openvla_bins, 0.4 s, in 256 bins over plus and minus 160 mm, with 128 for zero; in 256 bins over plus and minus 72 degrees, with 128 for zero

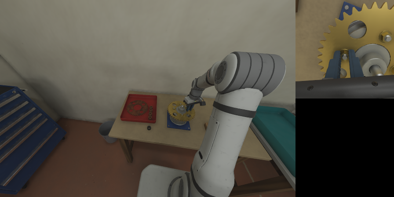R 312 81 745, 0 74 67, -96 19 -20, 14. Base. Head 10 42. Camera 703, 0 -74 -67

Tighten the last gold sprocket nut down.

128 128 128 128 126 127 67 128 128 128 128 128
